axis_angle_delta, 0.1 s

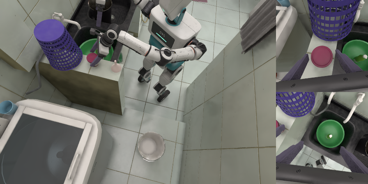R 427 -323 1289, 20 -14 -97, -57 -82 1, 128. L 614 -153 1199, 47 -33 -82, -57 -82 0, 94. Camera 810 412 2021, -29 -23 -93, -75 66 7

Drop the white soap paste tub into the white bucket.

right position: 0.0 0.0 0.0
left position: 0.4 -0.2 -0.6; rotation: -0.09 -0.99 0.12 0.1; gripper: 8.7
